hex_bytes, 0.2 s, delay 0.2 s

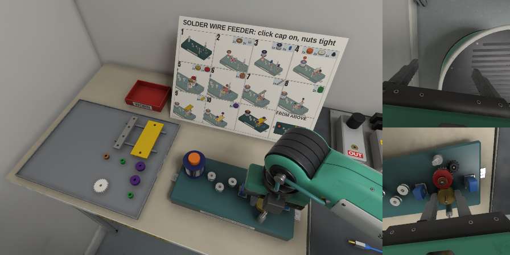R 147 513 166, 0 100 0, 95 0 -32, 34. L -438 1002 20, 4 99 15, 91 2 -41, 110. Camera 1434, -3 80 60, 100 3 0

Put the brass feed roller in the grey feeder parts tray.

7FB7F777B800800800FFE800800800800800800000
